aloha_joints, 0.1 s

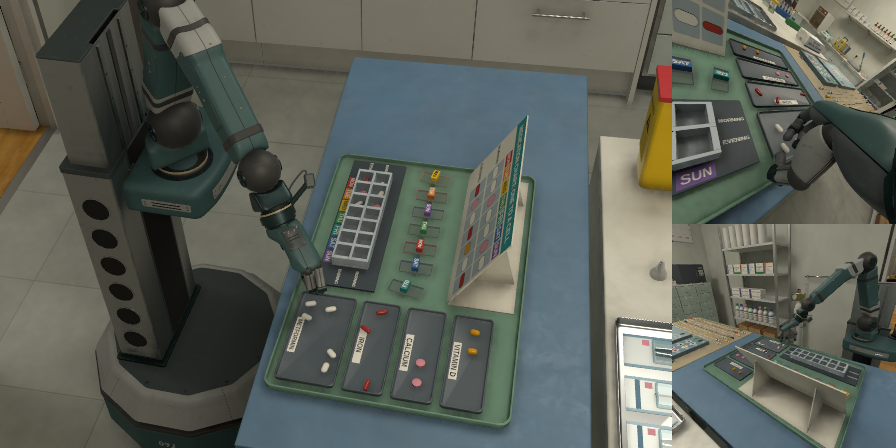R joints 43 8 121 13 10, 444 -328 36, 9 6 -99, 63 -78 1, 12, tips 17 28 106, 18 66 108, 6 43 74. Torso joints 481. Base. Camera 780 -1377 1275, -19 69 -70, 97 23 -3
[0.748, 0.144, 2.110, 0.223, 0.179, 0.12, 0.017, 0.028, 0.106, 0.018, 0.066, 0.108, 0.006, 0.043, 0.074, 0.481, 0.000, 0.000, 0.000]

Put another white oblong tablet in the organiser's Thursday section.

[0.788, 0.176, 2.077, 0.218, 0.167, 0.13, 0.017, 0.028, 0.107, 0.017, 0.066, 0.108, 0.006, 0.043, 0.074, 0.481, 0.000, 0.000, -0.001]
